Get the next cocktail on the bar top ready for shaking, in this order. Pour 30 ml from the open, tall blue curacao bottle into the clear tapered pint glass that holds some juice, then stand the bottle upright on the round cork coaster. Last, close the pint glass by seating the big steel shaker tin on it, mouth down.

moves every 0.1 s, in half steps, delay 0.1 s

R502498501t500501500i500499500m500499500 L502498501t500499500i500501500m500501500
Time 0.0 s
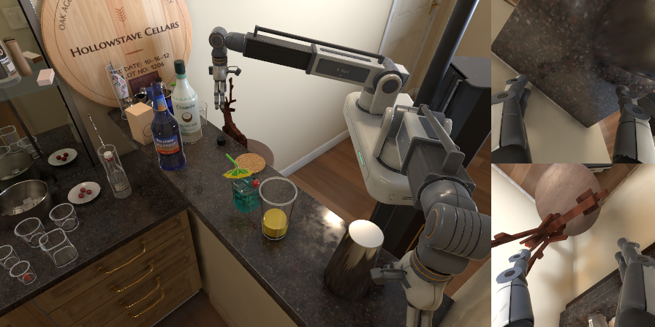C541 R473655530500600500491500400126t500425646i512574647m488574647e498598528 L570644308500600500508500600126t500575645i512426647m488426647e580591330

R506488489501500503500t500503501i500498501m500498501 L503488503t500495500i500505500m500505500
R514470471502500507500t500515505i500489504m500489504 L504472508499498502500
R524458449502498518500t500504501i500497501m500497501 L506456515499496504500i500503500m500503500
R533458429506498527500t500515504i500488503m500488503 L506448519500496506500t500491503i500506502m500506502
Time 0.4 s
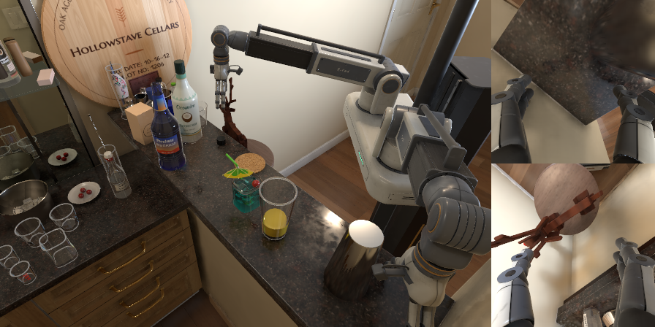C541 R474651526496600501491501400120t500432648i512569649m488569649e500596525 L570641309499600499507501600123t500571646i512431647m488431647e580589330

R533462414506498532500t500525503i500481503m500481503 L506442527499492508500t500499500i500501500m500501500
R529466408507498536500t500498499i500502499m500502499 L506438534498488512500t500491503i500507502m500507502
R519468405506500538500t500505499i500496500m500496500 L502438537499484516500t500485502i500513502m500513502
R514472403504500539500t500480494i500514495m500514495 L502442537500482519500t500502499i500499499m500499499
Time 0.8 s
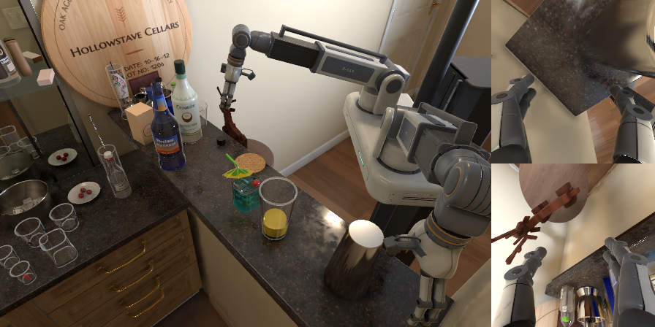C541 R480644507472596505492503400098t500445651i512559651m488559651e519592509 L571629315492600498501502600112t500565647i512435648m488435648e584580336

R507472399504500539500 L503450535498482518500t500507497i500495498m500495498
R502476395502502539500i500509497m500509497 L502456532498482518500
R499478392502502537500 L501462528498480518500
R497480391502502537500 L501466523500480519500
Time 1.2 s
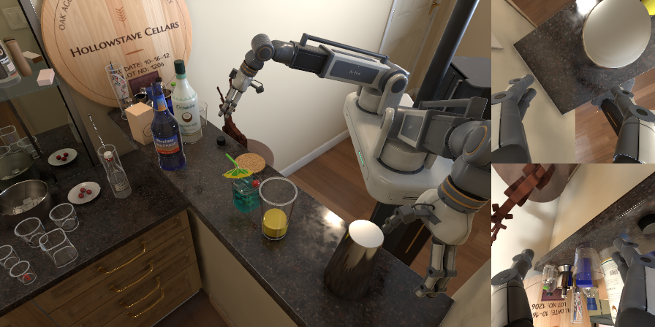C541 R480638485447584508490503401122t500430646i512569647m488569647e535593490 L571619321479598494487503599117t500568646i512433647m488433647e591573344

R495480391502502537500 L499470521500482519500t500501500
R493482390502502537500 L498472518498484518500
R490482393502502537500 L499476516497486516500
R485482394502502539500 L498480512499486515500
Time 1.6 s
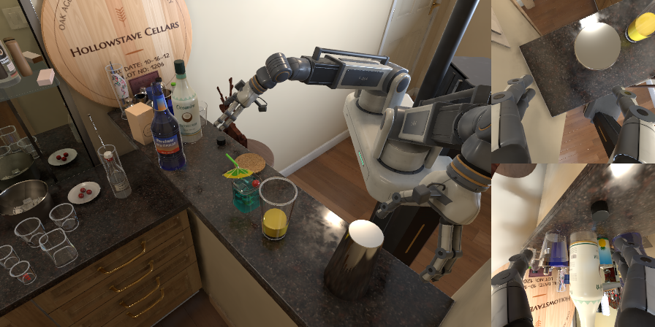C541 R479634462427568511488502401124t500429645i512570647m488570647e544598470 L570613325467594489474502596119t500569645i512433647m488433647e596570351

R479482400504500539500 L499484508500488513500
R473482406504498539500 L499486508499492510500
R463482416504496539500 L500490506498494506500
R454482423504496539500
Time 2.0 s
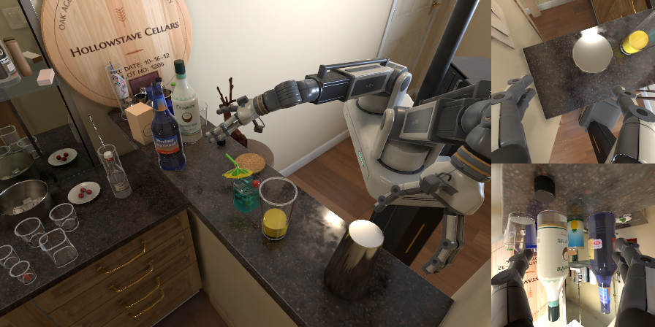C541 R473630441411545512487501401124t500429645i512570647m488570647e547605451 L569610327461591486466500594119t500569645i512433647m488433647e599569354

R446482435504496537500
R440484446503494535500
R439488462501494528500
R443492481500496519500
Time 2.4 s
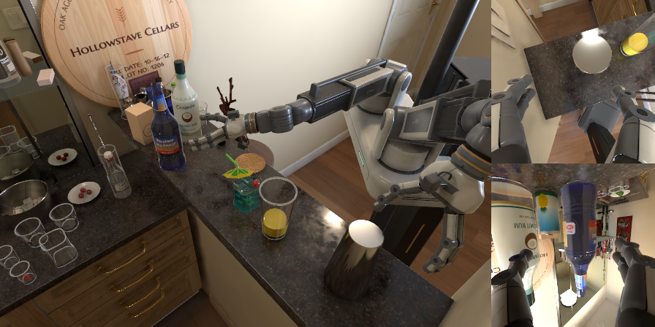C541 R462627427403521509490500400124t500429645i512570647m488570647e541614439 L569610327460591485465500594119t500569645i512433647m488433647e600569355

R462494493501498511500
R485498501
R499498502
hold
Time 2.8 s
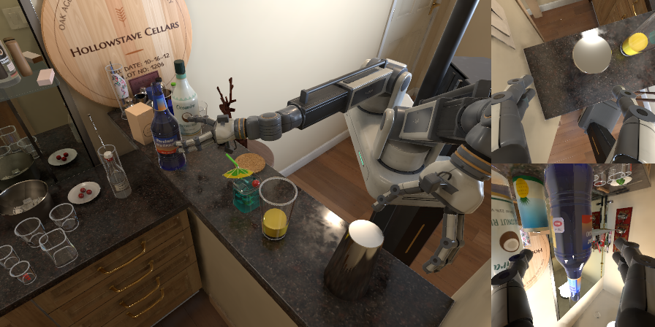C541 R455626425401514508491500400124t500429645i512570647m488570647e534618436 L569610327460591485465500594119t500569645i512433647m488433647e600569355

hold
hold
hold
R503494505 L503494505
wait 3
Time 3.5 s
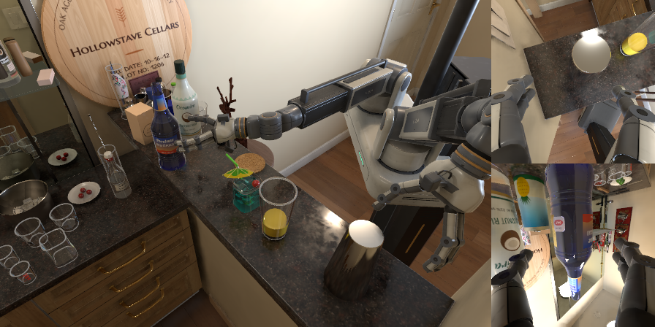C541 R455626425401514508492500400124t500429645i512570647m488570647e535617436 L569610327461591485465500594119t500569645i512433647m488433647e600569355

R477500505t500506500i500496500m500496500
R453502507i500495500m500495500
R435504512t500506500
R430504512t500503500i500496500m500496500
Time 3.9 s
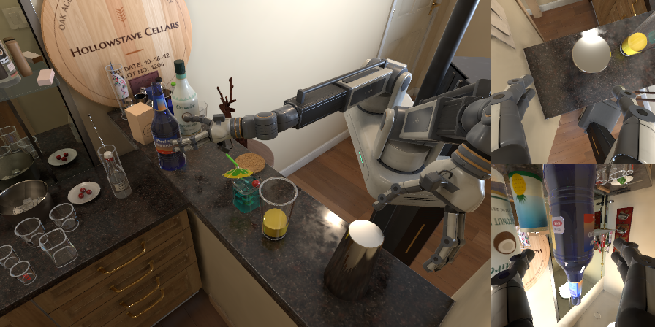C541 R450626425401514508491500400116t500433645i512566647m488566647e530618436 L569610327460591485465500594119t500569645i512433647m488433647e600569355

R433504511t500502500i500496500m500496500
R438504509t500502500i500496500m500496500
R449502508t500503500i500496500m500496500
R461502508t500503500i500496500m500496500
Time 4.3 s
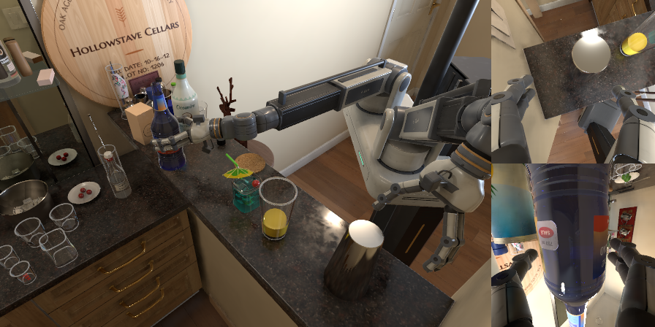C541 R436628427401514509491500400108t500436645i512562647m488562647e517619436 L569610327460591485465500594119t500569645i512433647m488433647e600569355

R481500506t500503500i500496500m500496500
R494498504t500503500i500496500m500496500
Rt500503500i500496500m500496500
Rt500503500i500496500m500496500
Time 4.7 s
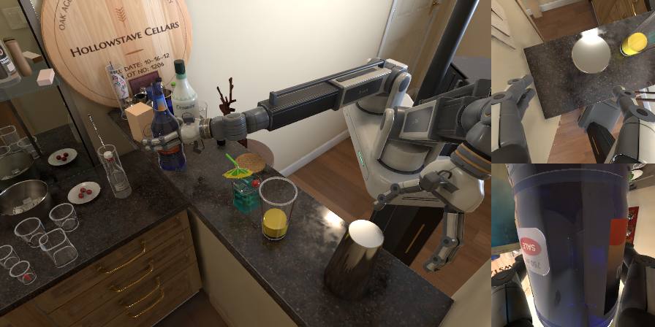C541 R430628428401514508492500400099t500441645i512557647m488557647e511619437 L569610327461591485465500594119t500569645i512433647m488433647e600569355

Rt500503500i500496500m500496500
Rt500503500i500495500m500495500
Rt500504500i500495500m500495500
Rt500504500i500495500m500495500
Rt500504500i500495500m500495500
Rt500503500i500495500m500495500
Rt500503500i500495500m500495500
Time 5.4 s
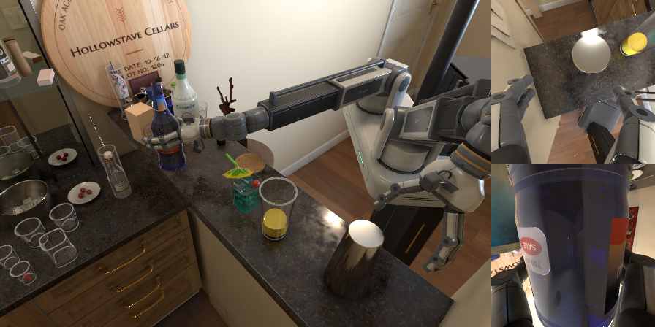C541 R430628428401514508492500400083t500447645i512548647m488548647e511619437 L569610327461591485465500594119t500569645i512433647m488433647e600569355

Rt500504500i500495500m500495500
Rt500504500i500495500m500495500
Rt500504500i500495500m500495500
Rt500504500i500495500m500495500
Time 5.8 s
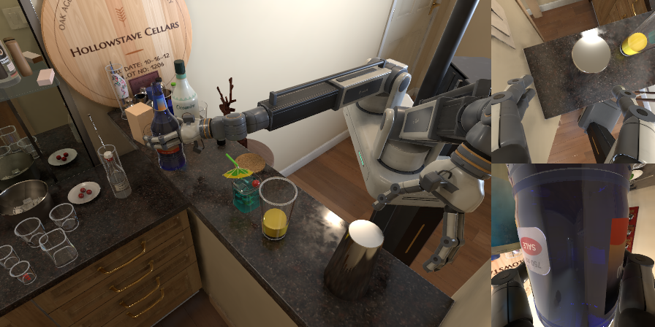C541 R430628428401514508492500400074t500451645i512542647m488542647e511619437 L569610327461591485465500594119t500569645i512433647m488433647e600569355

Rt500504500i500495500m500495500
Rt500504500i500495500m500495500
Rt500505500i500495500m500495500
Rt500505500i500495500m500501500
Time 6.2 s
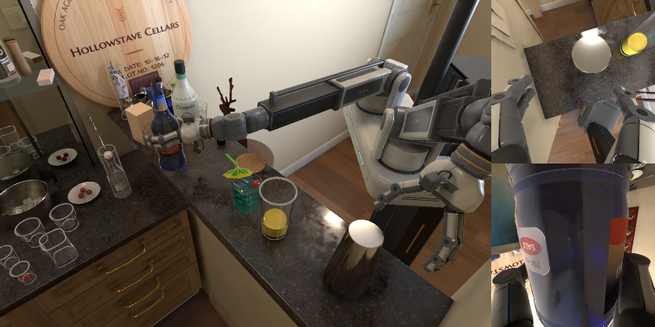C541 R430628428401514508492500400064t500456645i512537647m488537647e511619437 L569610327461591485465500594119t500569645i512433647m488433647e600569355

Rt500505500i500495500m500502500
Rt500505500i500495500
Rt500505500i500495500
Rt500505500i500495500
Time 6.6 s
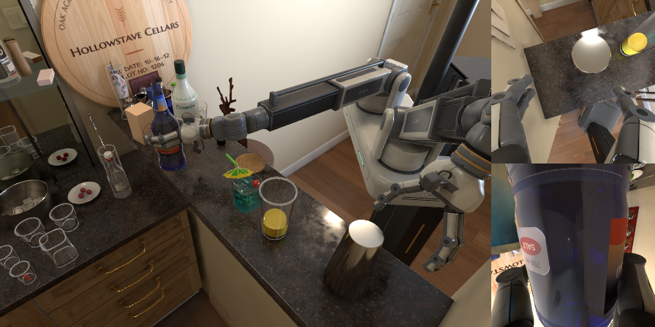C541 R430628428401514508491500400056t500462645i512532647m488538647e511619437 L569610327461591485465500594119t500569645i512433647m488433647e600569355

Rt500505500i500500499
Rt500505500i500501500
Rt500505499i500495499m500495499
Rt500516496i500484497m500486498
Rt500526491i500475493m500477495
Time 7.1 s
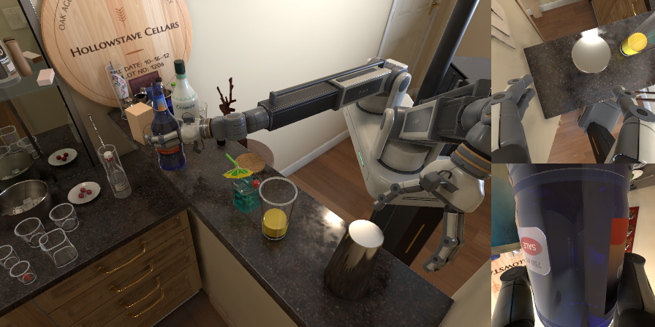C541 R430628428401514508491500400049t500467645i512530646m488536646e511619437 L569610327461591485465500594119t500569645i512433647m488433647e600569355

Rt500529489i500475492m500479495
Rt500530489i500474492m500484496
Rm500490499
hold
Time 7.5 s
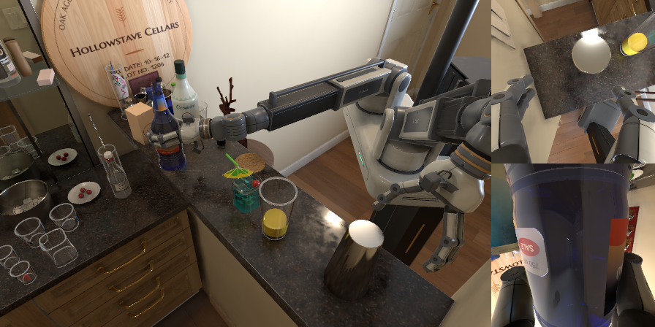C541 R430628428401514509491500400036t500471644i512524644m488523643e511619437 L569610327461591485465500594119t500569645i512433647m488433647e600569355

Ri500477494
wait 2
R516478501499496497500
R532460500497492495500
R561446495493486489500
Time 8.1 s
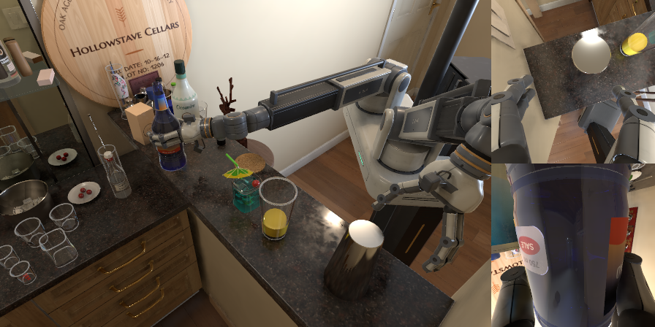C541 R431627428401515507493500400036t500471644i512524644m488524644e512619437 L569610327461591485465500594119t500569645i512433647m488433647e600569355

R583446492489482482500
R599456489489478475500
R602466486487474475500
R603476484486472474500
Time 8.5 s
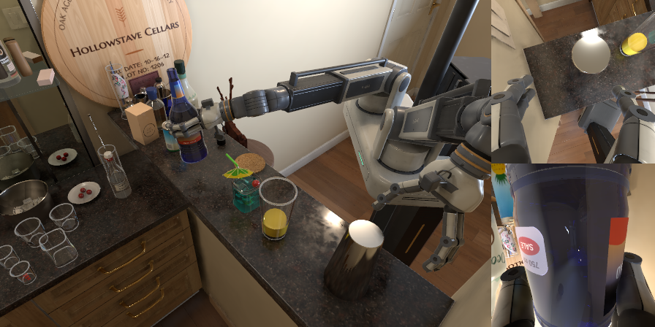C541 R448619425404527492506493400036t500471644i512524644m488524644e526607443 L569610327461591485465500594119t500569645i512433647m488433647e600569355

R601480483486472474500
R597482482486472474500
R593484481486470474500
R589488480486470474500
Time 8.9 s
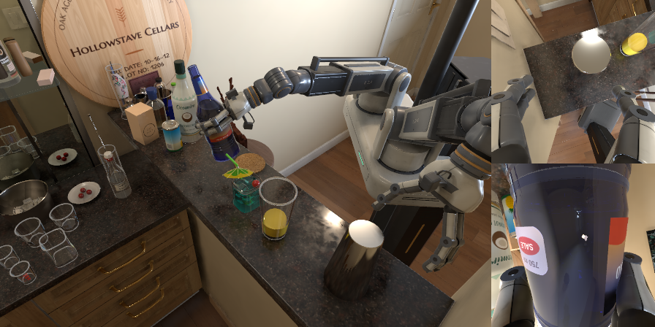C541 R469617421413540471523481405036t500471644i512524644m488524644e541599452 L569610327461591485465500594119t500569645i512433647m488433647e600569355

R590488478485470476500
R589488473484470478500
R590488471484468478500
R591486469484468478500
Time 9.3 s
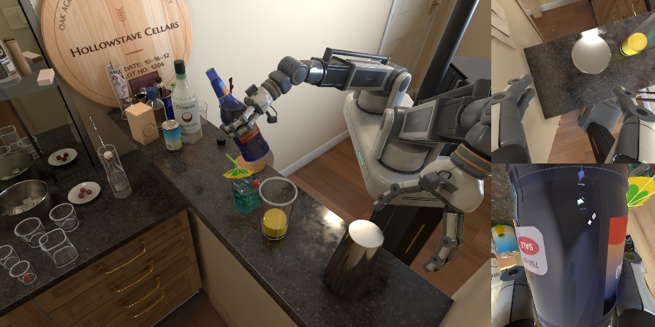C541 R488617416428547449539467414036t500471644i512524644m488524644e551595460 L569610327461591485465500594119t500569645i512433647m488433647e600569355

R592486466484468480500
R593488462483468482500
R593488457483468482500
R593490456481468481500
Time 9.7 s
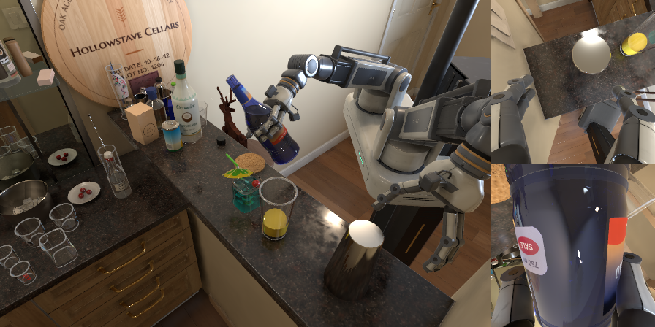C541 R507616408447547430552453429036t500471644i512523644m488524644e558594465 L569610327461591485465500594119t500569645i512433647m488433647e600569355

R591490450481468481500
R589494448483468482500
R584496444481468481500
R578502444481468481500
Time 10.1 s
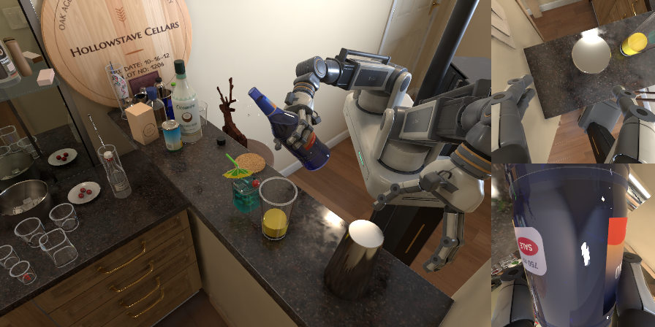C541 R526616397469542414560438449036t500470644i512523644m488524644e563597464 L569610327461591485465500594119t500569645i512433647m488433647e600569355

R574504443482468479500
R566508442482470479500
R560510442482470477500
R553514442484470478500
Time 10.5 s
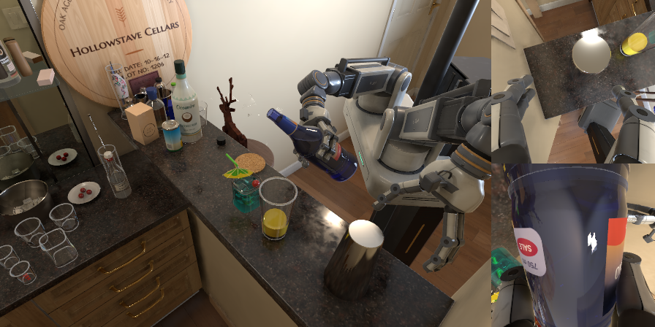C541 R541618384493531405560425471036t500470644i512523644m488524644e564603459 L569610327461591485465500594119t500569645i512433647m488433647e600569355

R547514442484472478500i500479494m500492499
R541518442485472476500
R534518444485472476500
R526518448487474477500
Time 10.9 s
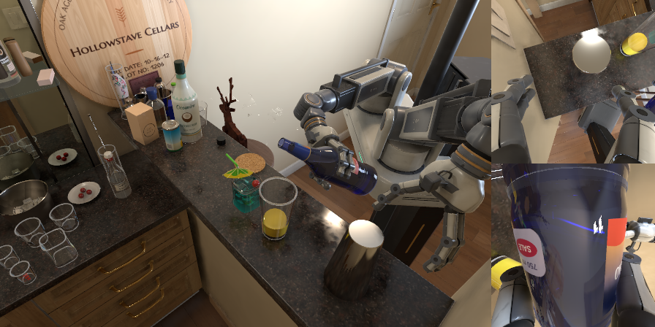C541 R551623372517518403552415493036t500470644i512523644m488524644e560612450 L569610327461591485465500594119t500569645i512433647m488433647e600569355

R520516454488476479500
R516510465491482482500
R512502477494486485500
R508496488
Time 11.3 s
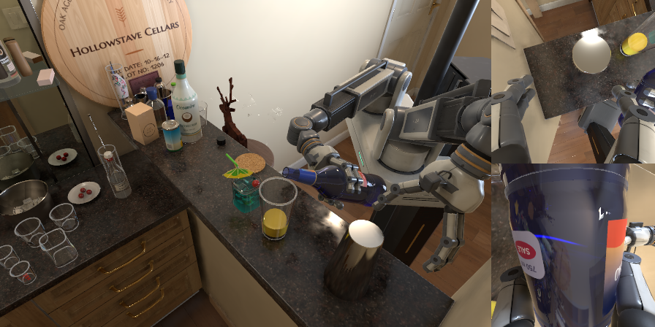C541 R556627362533506406540409508036t500470644i512522644m488524644e554622439 L569610327461591485465500594119t500569645i512433647m488433647e600569355

hold
hold
hold
R503490503506500494500
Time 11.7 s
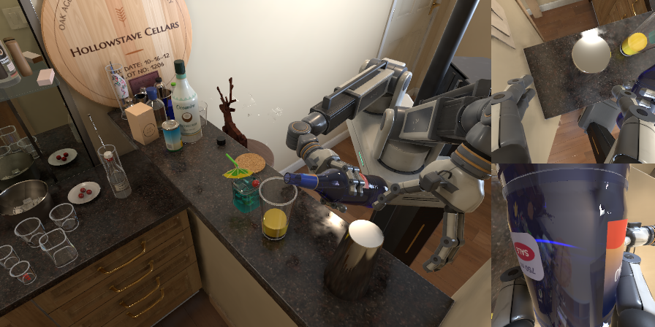C541 R556627361535504406538408510036t500470644i512522644m488524644e553624437 L569610327461591485465500594119t500569645i512433647m488433647e600569355

R504488501508502488500
R506486502507502485500t500530488i500481495
R506484502507502485500
R503484503507502485500
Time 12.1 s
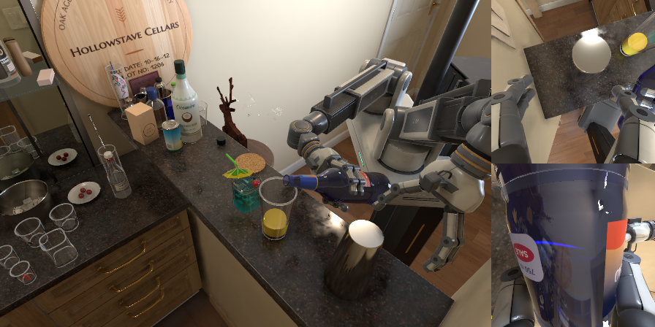C541 R557626361534504406531405507035t500470644i512522644m488524644e553623437 L569610327461591485465500594119t500569645i512433647m488433647e600569355

R503484503506504487500
R503484503504502487500t500530489i500479494m500485496
R505482504504500489500
R503484503505500491500
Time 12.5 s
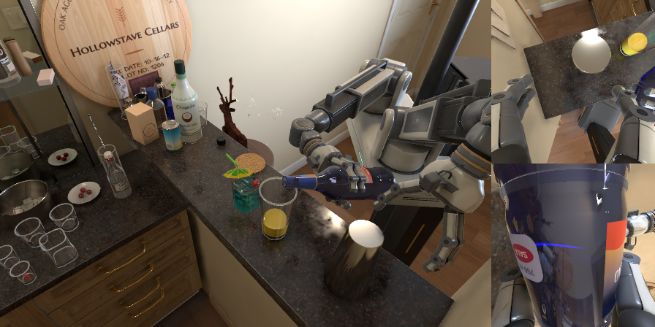C541 R557624361533503406523403505035t500470644i512521644m488522643e555622437 L569610327461591485465500594119t500569645i512433647m488433647e600569355

R503484503505500491500
R503488503
R503490503504500495500
hold
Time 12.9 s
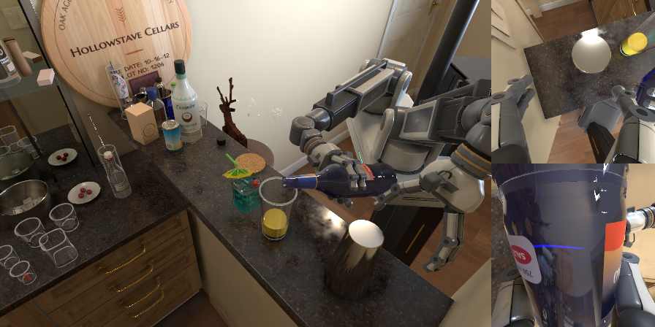C541 R558622361533502406518402504034t500469644i512520644m488520643e555621437 L569610327461591485465500594119t500569645i512433647m488433647e600569355

hold
R501492503504500499500
hold
hold
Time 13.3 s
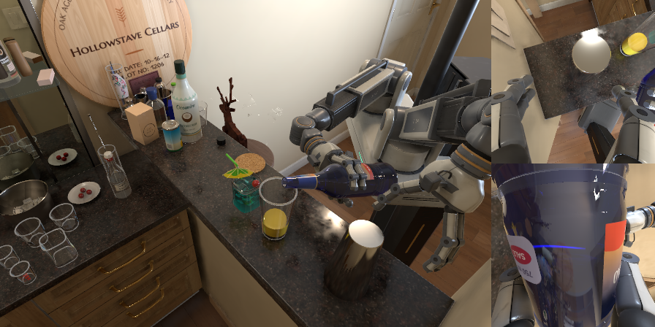C541 R558622361533502406518402504034t500469644i512520644m488520643e555621437 L569610327461591485465500594119t500569645i512433647m488433647e600569355

hold
hold
hold
hold
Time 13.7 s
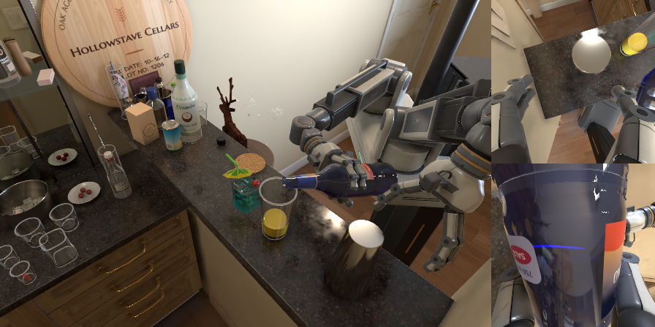C541 R558622361533502406518402504034t500469644i512520644m488520643e555620437 L569610327461591485465500594119t500569645i512433647m488433647e600569355

hold
R503492503503500497500
R503490503504500495500
R503490503
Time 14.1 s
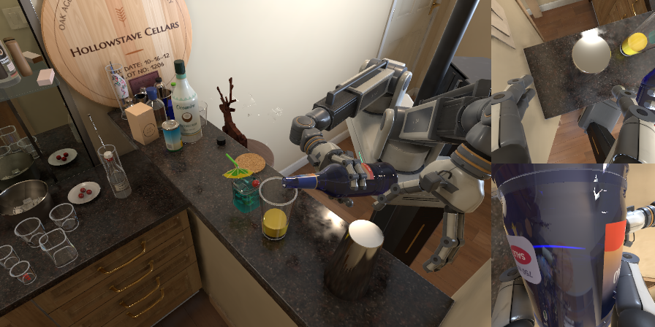C541 R558622361533502406517402504034t500469644i512520644m488520643e555620437 L569610327461591485465500594119t500569645i512433647m488433647e600569355

hold
R501492503
hold
hold
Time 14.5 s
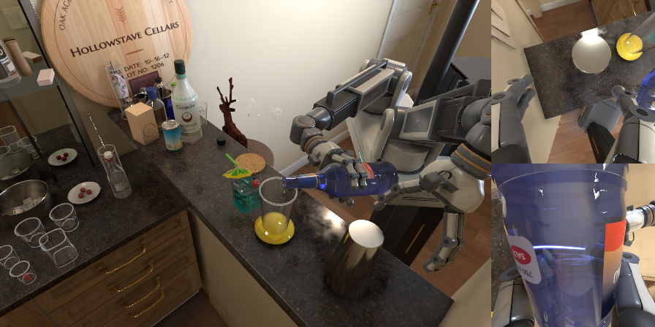C541 R558621361533502406516401504034t500469644i512520644m488520643e555620437 L569610327461591485465500594119t500569645i512433647m488433647e600569355

hold
hold
hold
hold
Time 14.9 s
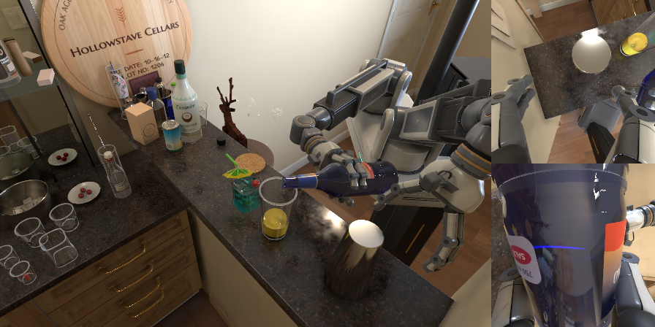C541 R558621361533502406516401504034t500469644i512520644m488520643e555620437 L569610327461591485465500594119t500569645i512433647m488433647e600569355

hold
hold
hold
hold
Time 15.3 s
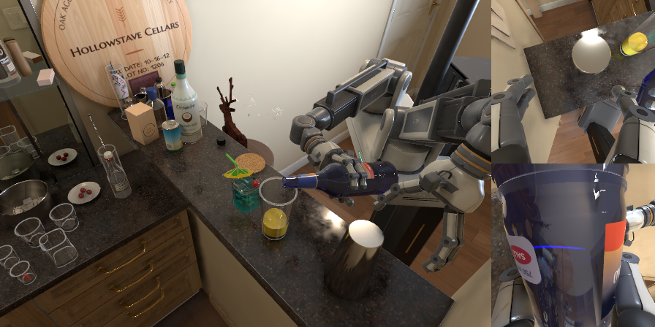C541 R558621361533502406516401504034t500469644i512520644m488520643e555620437 L569610327461591485465500594119t500569645i512433647m488433647e600569355

R503490503505500497500
R503488503504500495500
hold
hold
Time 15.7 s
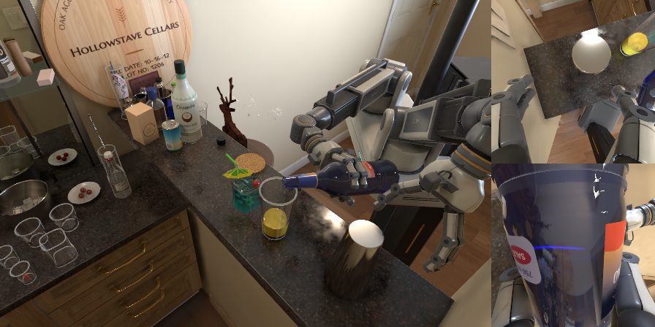C541 R558620361533502406515401503034t500469644i512520644m488520643e555620437 L569610327461591485465500594119t500569645i512433647m488433647e600569355

hold
hold
hold
hold
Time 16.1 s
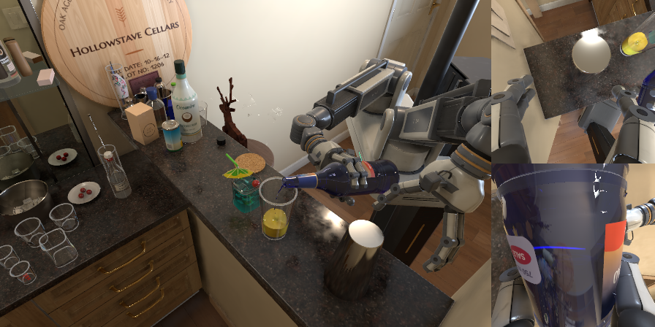C541 R558620361533502406515401503034t500469644i512520644m488520643e555620437 L569610327461591485465500594119t500569645i512433647m488433647e600569355

hold
hold
hold
hold
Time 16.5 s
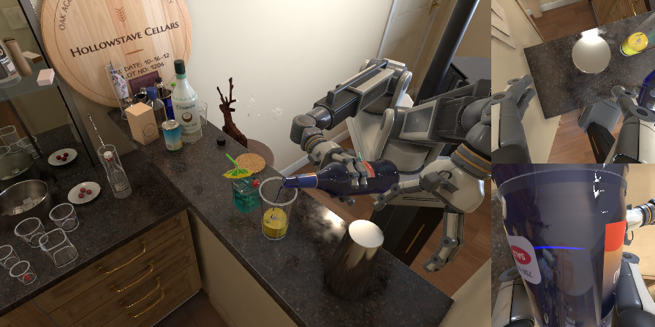C541 R558620361533502406515401503034t500469644i512520644m488520643e555620437 L569610327461591485465500594119t500569645i512433647m488433647e600569355

hold
hold
hold
hold
